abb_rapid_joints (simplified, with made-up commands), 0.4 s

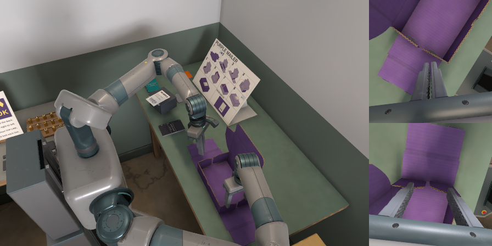R joints 100 46 -99 120 -85 84 -16, 519 -214 81, 0 0 -100, -100 2 0, 76. L joints 94 32 -90 122 92 -79 39, 495 52 98, 5 -19 -98, -78 -62 8, 5. Torso joints 604. Base. Camera 118 -611 1118, 27 62 -74, 91 -41 -1
T_ROB_R: MoveAbsJ [100.1,46.1,-99.5,119.9,-85.3,84.4,-15.6], v10, fine, tool0;
T_ROB_R: g_MoveTo 75.9;
T_ROB_L: MoveAbsJ [94.5,31.9,-89.6,122.4,91.8,-79.4,39.3], v10, fine, tool0;
T_ROB_L: g_MoveTo 4.8;
Set_torso [603.9];
Set_base [0.0,0.0,0.0];

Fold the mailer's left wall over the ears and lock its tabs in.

T_ROB_R: MoveAbsJ [99.5,46.0,-99.9,120.0,-86.1,84.0,-15.4], v10, fine, tool0;
T_ROB_R: g_MoveTo 76.2;
T_ROB_L: MoveAbsJ [94.2,39.5,-94.1,115.1,93.0,-86.2,59.7], v300, fine, tool0;
T_ROB_L: g_MoveTo 0.0;
Set_base [0.0,-0.1,0.0];
